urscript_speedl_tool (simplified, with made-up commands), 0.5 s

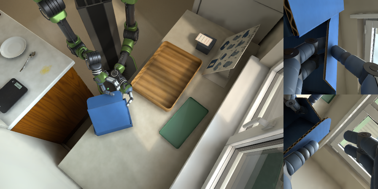R -201 1072 449, 71 38 -59, 66 -65 38, 37, tips 0 -27 145, 12 27 147, -12 28 147. L -144 1187 395, 3 5 -100, 97 -23 1, 0, tips 0 7 144, 12 -9 147, -12 -5 145. Base. Camera 2120, -3 93 37, 100 3 0

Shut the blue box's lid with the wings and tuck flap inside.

right: speedl(in_tool([-0.012, -0.004, 0.013, 0.00, 0.00, 0.01]), a=5)
right: rq_move(172)
right: set_thumb([0.000, -0.003, -0.001])
right: set_index([0.000, 0.000, 0.000])
right: set_middle([0.000, 0.000, 0.000])
left: speedl(in_tool([0.000, 0.000, 0.000, 0.00, 0.00, 0.00]), a=5)
left: rq_move(255)
left: set_thumb([0.000, 0.000, 0.000])
left: set_index([0.000, 0.000, 0.000])
left: set_middle([0.000, 0.000, 0.000])
set_base([0.000, 0.000, 0.000])
